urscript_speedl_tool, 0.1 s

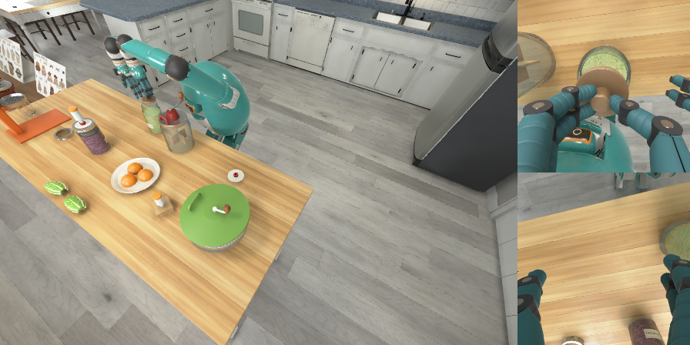R -690 681 1142, -1 100 0, 75 0 -66, 126, tips 0 -75 146, 12 74 147, -12 74 147. L -552 628 1026, 4 100 -3, -75 5 66, 12, tips 0 13 145, 12 -16 146, -12 -15 146. Base. Camera 854, 4 77 64, 100 -5 0

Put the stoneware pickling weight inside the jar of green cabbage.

speedl(in_tool([0.000, 0.000, 0.000, 0.00, 0.00, 0.00]), a=5) # right
rq_move(0) # right
set_thumb([0.000, 0.000, 0.000]) # right
set_index([0.000, 0.000, 0.000]) # right
set_middle([0.000, 0.000, 0.000]) # right
speedl(in_tool([0.024, 0.006, 0.031, 0.02, 0.06, -0.01]), a=5) # left
rq_move(255) # left
set_thumb([0.000, 0.000, 0.000]) # left
set_index([0.000, 0.000, 0.000]) # left
set_middle([0.000, 0.000, 0.000]) # left
set_base([0.000, 0.000, 0.00])
